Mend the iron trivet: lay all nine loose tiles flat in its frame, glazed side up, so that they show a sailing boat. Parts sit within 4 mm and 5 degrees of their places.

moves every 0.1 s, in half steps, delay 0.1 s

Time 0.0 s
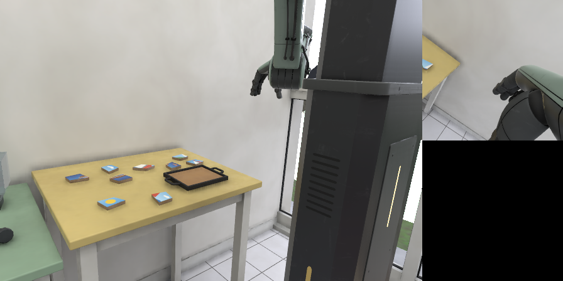C514 R556521548500600500435500576115t519487648i527625649m505626650r484626645e553499455

hold
Rm500498500
Ri497500500m500477498r500488501
Ri495500500m501448482r500451492
Ri493500499m502436455r502430465
Rm502454450r503441438
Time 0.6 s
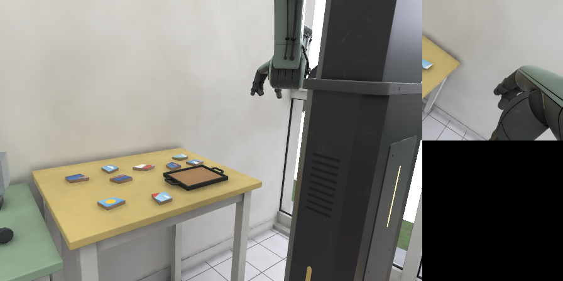C514 R556521548500600500435500576098t519487648i523624649m506585640r483591643e553499455

Rm502480465r504473445
Rm501496486
Rm500498492r500500491
Rm500500494
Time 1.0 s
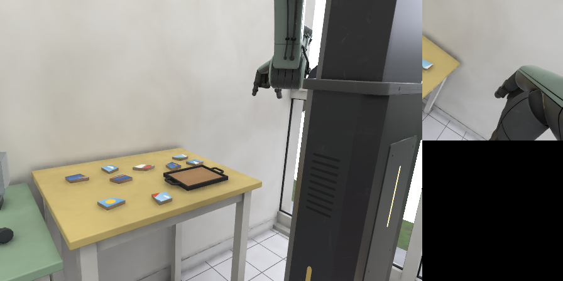C514 R556521548500600500435500576081t520487647i520621650m508553595r487548581e553499455

B500500503
B500500509
B500500518
B500500527
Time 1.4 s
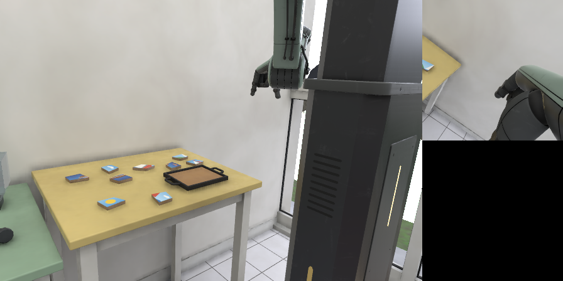C514 R553521549500600500433500575081t520487647i520621650m508553590r487548580e552499455

R496500501 B500500536
B500500544
R498500498 B500500550
B500500555
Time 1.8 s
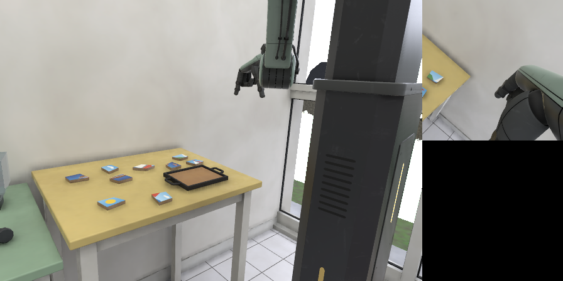C514 R534521548500600500425500566081t520487647i520621650m508553590r487548580e545499455

B500500559
B500500562
B500500564
B500500565
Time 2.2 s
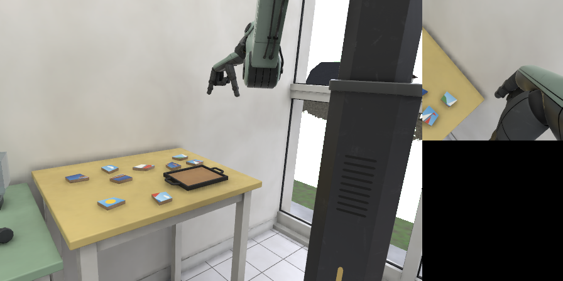C514 R506521543500600500414500551081t520487647i520621650m508553590r487548580e534499454

B500500564
B500500562
B500500559
B500500554
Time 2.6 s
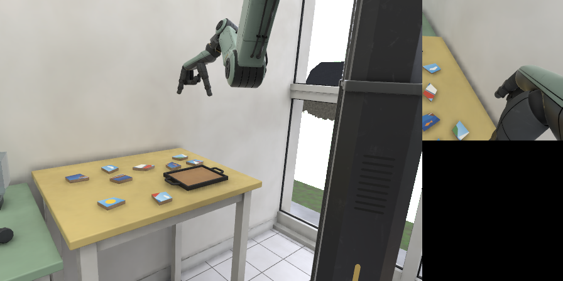C514 R477521532500600500406500534081t520487647i520621650m508553590r487548580e522499450

B500500548
B500500541
B500500533
B500500525
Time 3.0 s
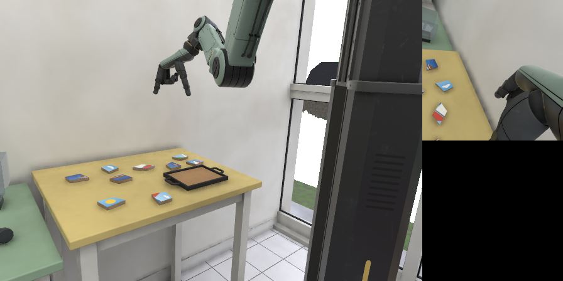C514 R458521521500600500402500520081t520487647i520621650m508553590r487548580e513499445

B500500517
R502500502
hold
hold
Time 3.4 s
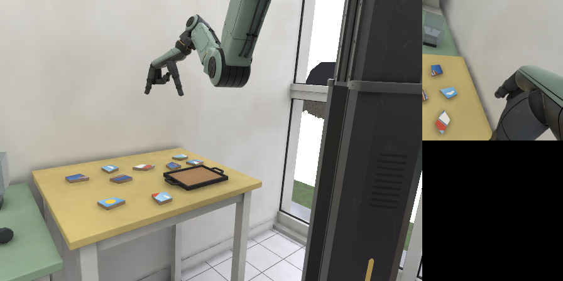C514 R453521517500600500401500516081t520487647i520621650m508553590r487548580e510499443

hold
hold
hold
R497504484500494500500t500503501i500498500
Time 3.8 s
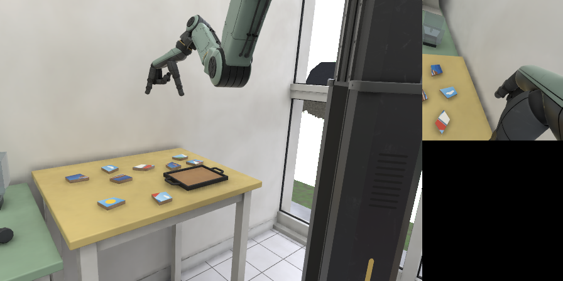C514 R453521517500600500401500516081t520487647i520621650m508553590r487548580e511499443

R491510465500488500500t500506501i500495500
R484522440500480500500t500509501i500493500
R479536417500470500500t500510500i500495498
R476550403500464500500t500510500i500497498
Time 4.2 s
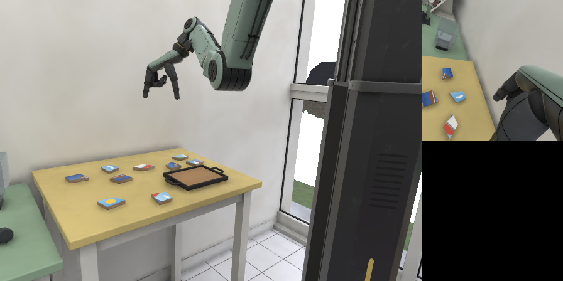C514 R451525507500600500400500505068t520495649i520612652m508553590r487548580e511501439

R475558401500464500500t500510500i500496499
R476562403498462500500t500511500i500493500
R476566405498462500500t500510497i500490496
R475570407498462500500t500510490i500489490
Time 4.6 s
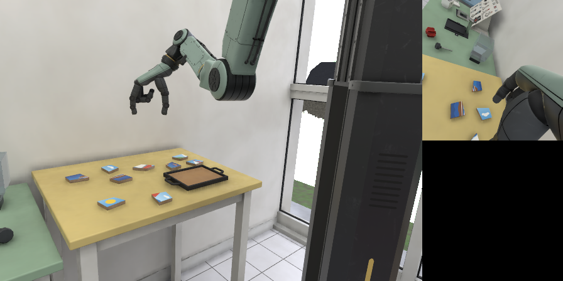C514 R445538486500600501403500476051t520508649i520604650m508553590r487548580e512506427

R475574407498462500500t501511484i501490485
R477576409500462500500t501508486i500496492
R477578411500464500500i501497493
R478580413498464500500t500501497
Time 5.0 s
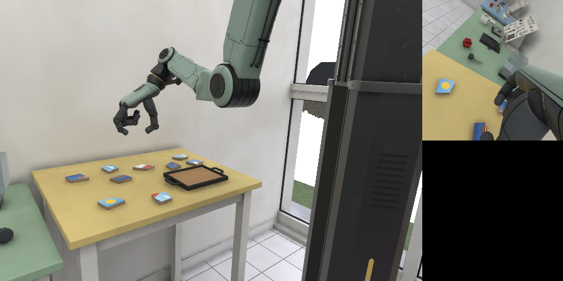C514 R440555465501600501414501449032t521521633i521593636m508553590r487548580e513510417

R478582413498462500500t500500499
R478584413498462502500
R478586415500464502500
R479584421500464502500
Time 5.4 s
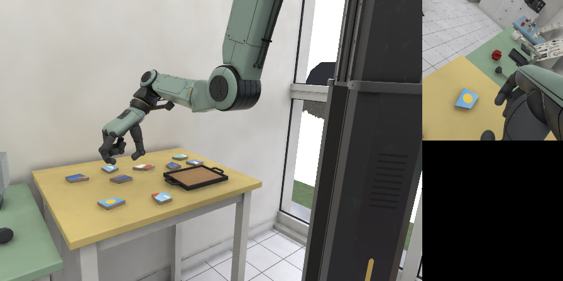C514 R435573446500600500432500427031t521522631i521591633m508553590r487548580e512511411

R481576428498468500500
R485556448498476500500
R491534467500486502500
R497514484500494502500
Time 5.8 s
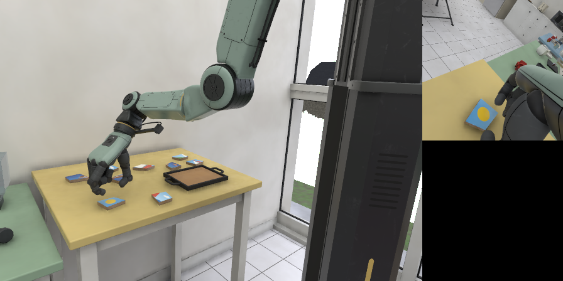C514 R431588432501600500450501414031t521522631i521591633m508553590r487548580e508510410

hold
hold
hold
R497506496
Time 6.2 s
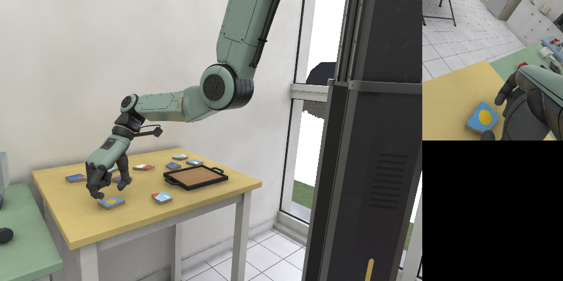C514 R431589431500600501451501413031t521522631i521591633m508553590r487548580e508510410

R494512493498502500500
R497516495
R500518498
R500518500
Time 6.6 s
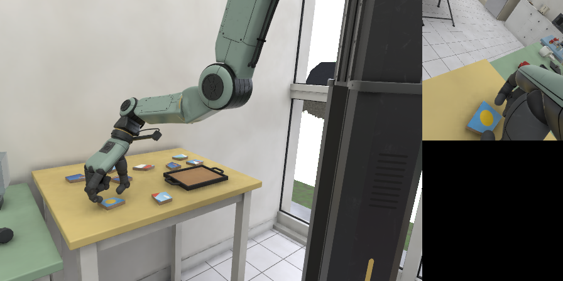C514 R431592430500600500450500413031t521522631i521591633m508553590r487548580e507510410

R500514500t501501498i501499498
R498508500t501505498i501495498
R498504500t501508498i501492498
R500502500t501510499i501490499
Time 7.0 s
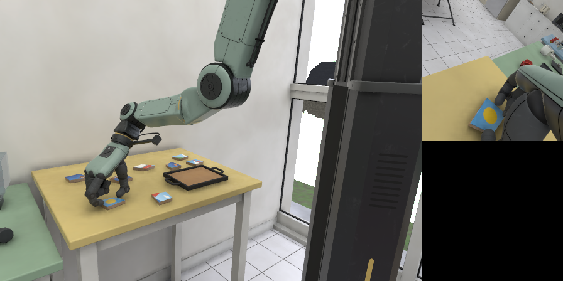C514 R430595430500600500450500413027t522525629i522588631m508553590r487548580e506510411

Rt500503498i500497498m500500499r500500499
Rt501508497i502492496m500500496r500500497
Rt501514495i502486494r500500496
Rt501515495i502485494m500500496
Rt501517495i503484494m500500496r500500497
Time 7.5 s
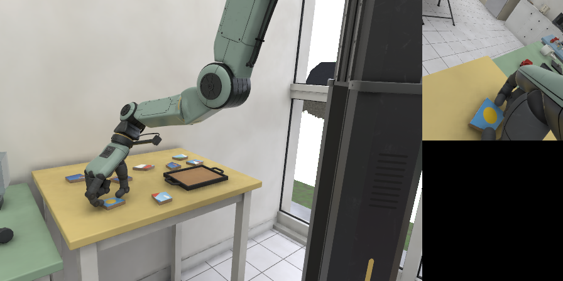C514 R430595430500600500450500413026t522525629i522587631m508553586r487548577e506510411

Rm500500496r500500497
R500498500m500500496r500500497
R500494500m500500496r500501497
R500486500r500501497
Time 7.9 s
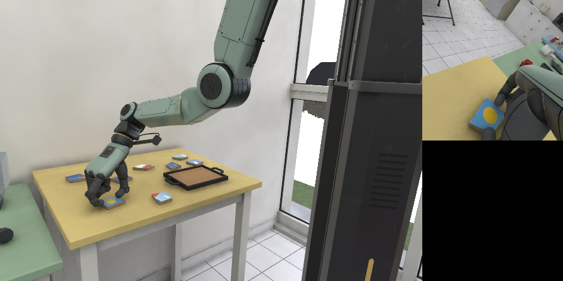C514 R431595430500600500450500413026t522525629i522587631m508553581r487548573e506510411

R502476502i503483494m500500497r500501497
R507464507500508502500m500501497r500501497
R513456516500522500500
R526460529500540500500
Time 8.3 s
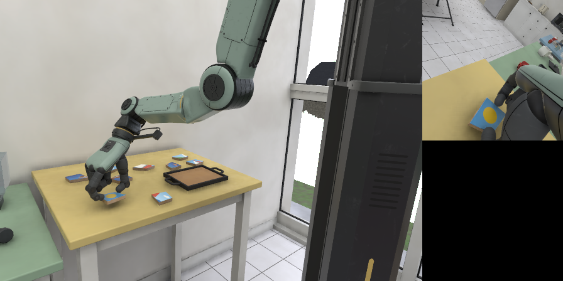C514 R431590430499600500448500415026t522525629i522587631m508553577r487550569e509510409

R537468541500554500500r499502499
R543482548500564500500
R545494552500570500500
R545498552500572500500
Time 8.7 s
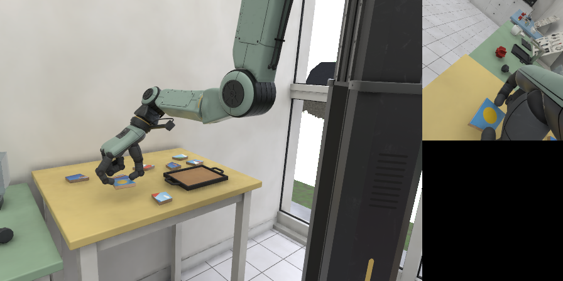C514 R438582439499600500420499440026t522525629i522587631m508554576r486552568e521513402

R545498552502572500500
R546498554502570500500
R546500554502570500500
R546500554502572500500
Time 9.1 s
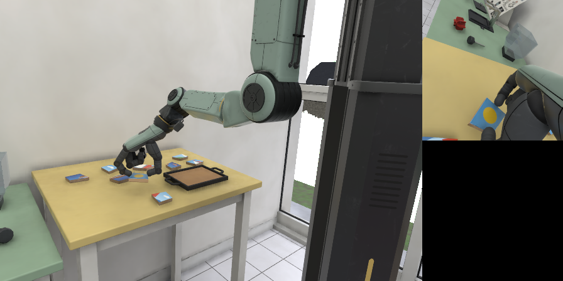C514 R448582450499600499400499490026t522525629i522587631m508554576r486552568e530513391

R546500554502572500500
R545500552502570498500
R543502550502568498500
R541502549502564500500
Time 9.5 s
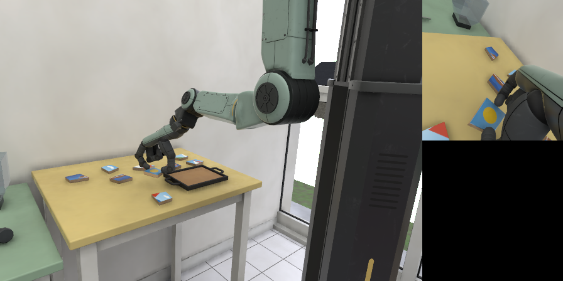C514 R458582462499600499410500543026t522525629i522587631m508554576r486552568e535512383

R538502547502560500500
R538502545502560498500
R538504543502558498500
R537504541502556498500
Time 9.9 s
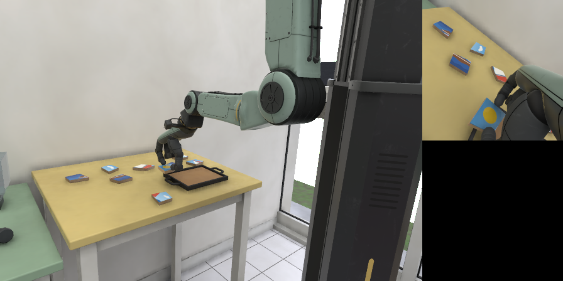C514 R467582472499600499439500579026t522525629i522587631m508554576r486552568e537512381

R538506543502558498500
R536506546502560498500
R538506547502562498500
R541506549502564498500
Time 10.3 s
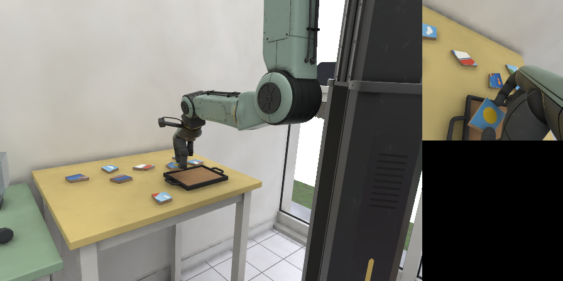C514 R475583482498600499479500598026t522525629i522587631m508554576r486552568e535513384

R543508552502568498500
R544510554502570498500
R543508552499570496500
R543508550499566496500
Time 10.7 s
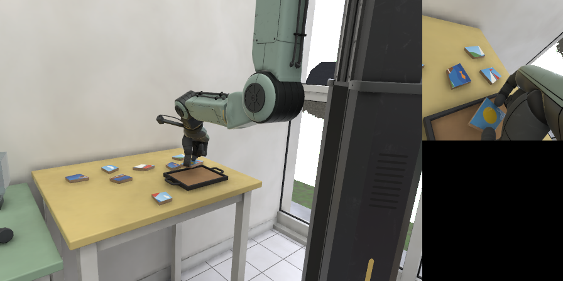C514 R485585493498600500529501596026t522525629i522587631m508554576r486552568e529513393

R535508542500554498500
R522506528500538498500
R513502516502522498500
hold
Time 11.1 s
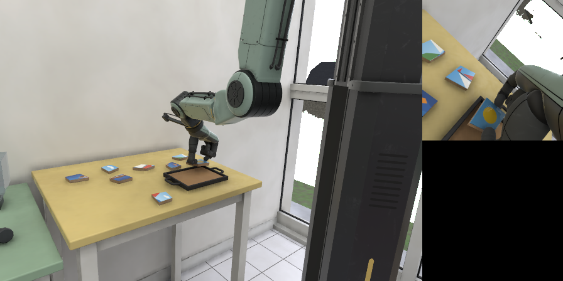C514 R492587502498600500565501576026t522525629i522587631m508554576r486552568e522513404

hold
R500500500500500498500
hold
hold
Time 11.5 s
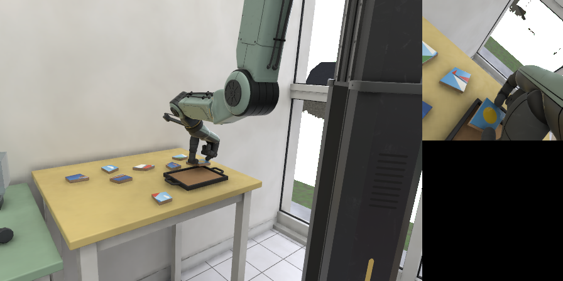C514 R493587502499600501567500574026t522525629i522587631m508554576r486552568e521512405

R497504496
R495512495498500498500
R495518497
R498520500
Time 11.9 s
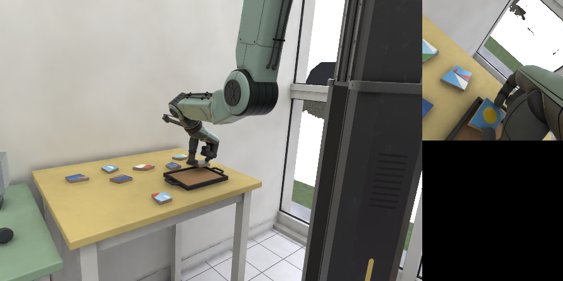C514 R493588502500600500567500574026t522525629i522587631m508554576r486552568e521512406

R500518502
R501512504
R501506504
R501502506t500513496i502487495
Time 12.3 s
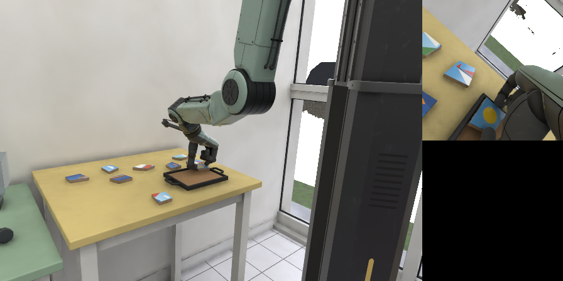C514 R492592502500600499567500574026t522525629i522587631m508554576r486552568e520512407

R501502504t500504499i501495499
Rt501500500i500501500
Rt500499500
Rt500499500i500502500
Rt500498500i500502500
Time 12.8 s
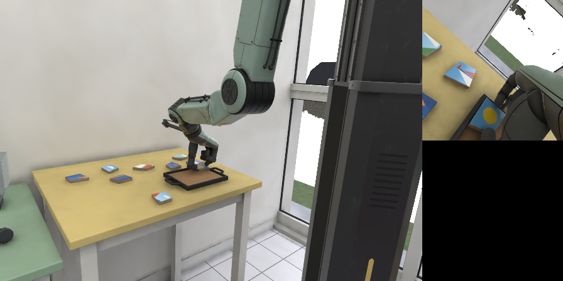C514 R492592503500600499567500574027t522525629i522587631m508554576r486552568e519512408

Rt500498500i500503500
Rm500499503r500499503
R500492500i500501500m500500507r500499506
R500482498t500500499m500500507r500499506
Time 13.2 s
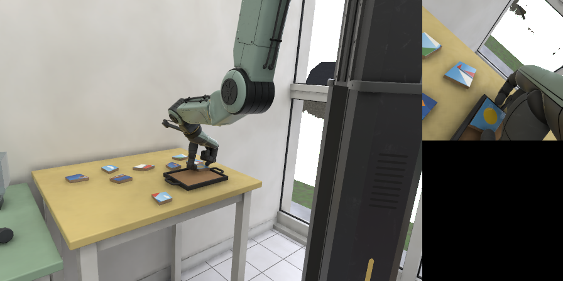C514 R492592503500600499567500574030t522522629i522591631m508554577r486552568e519512408

R495472485i500499499m500500507r500499506
R487466468500504500500m500499506r501498505
R474464442500508500500m500499505r501498505
R465470417500510500500
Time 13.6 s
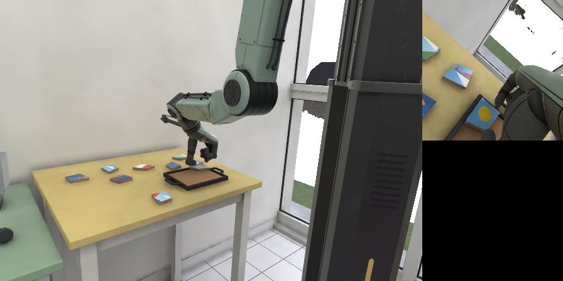C514 R491587500500600500568500573030t522523628i522590630m508553586r486550576e521512405

R460484404500512500500
R457496399500514500500m500500501
R454504397498514502500
R454508397496512503500
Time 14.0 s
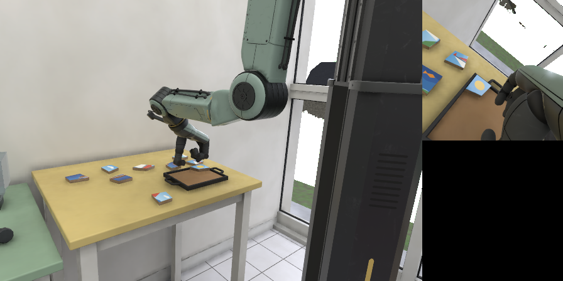C514 R483582480500600501575499567029t522523628i522590630m508552589r487549579e525513397

R456514397496512501500
R456520395496514501500
R457526401496514501500
R461528412496512501500
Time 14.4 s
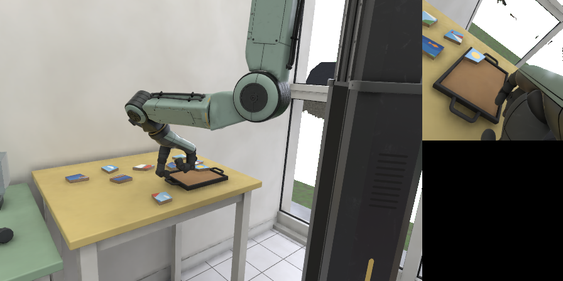C514 R473585457500600502581499559029t522523628i522590630m508552590r487549579e526513395

R472522434496508501500
R481514459496506501500
R490508480
hold
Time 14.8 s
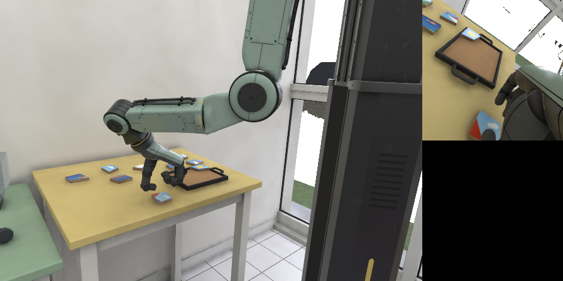C514 R467589443500600501585500553029t522523628i522590630m508552590r487549579e523513396

hold
hold
R500514498498498498500
R499528496498496498500
